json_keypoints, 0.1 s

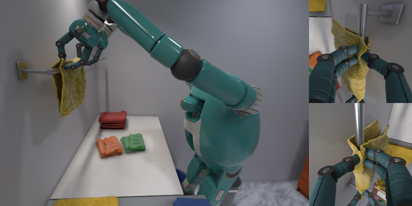R 668 -20 1300, 59 20 -78, -81 9 -58, 3, tips 0 -7 143, 12 13 146, -12 13 146. L 688 157 1303, 57 -14 -81, 80 -11 59, 3, tips 0 9 144, 12 -11 146, -12 -10 145. Base. Camera 544 774 1356, -24 -93 -29, -97 23 6
{"right": {"points": [597.2, -43.9, 1394.2, 677.1, -21.0, 1306.9, 658.5, -19.0, 1293.4], "thumb": [0.0, -7.5, 143.0], "index": [11.5, 12.8, 145.5], "middle": [-11.5, 12.6, 146.0]}, "left": {"points": [619.4, 173.6, 1399.8, 697.0, 155.7, 1309.3, 678.9, 158.1, 1296.1], "thumb": [0.0, 9.3, 143.6], "index": [11.5, -10.9, 145.8], "middle": [-11.5, -9.7, 145.2]}, "base": [0.0, 0.0, 0.000]}

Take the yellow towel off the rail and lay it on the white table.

{"right": {"points": [595.6, -42.9, 1397.2, 674.2, -19.8, 1309.0, 658.0, -18.1, 1297.3], "thumb": [0.0, -3.7, 141.4], "index": [11.5, 9.2, 143.8], "middle": [-11.5, 8.6, 144.0]}, "left": {"points": [618.0, 173.4, 1402.8, 694.8, 155.5, 1311.7, 678.3, 157.7, 1299.7], "thumb": [0.0, 4.6, 142.3], "index": [11.5, -5.9, 144.0], "middle": [-11.5, -6.6, 144.1]}, "base": [-0.2, 0.0, 0.000]}
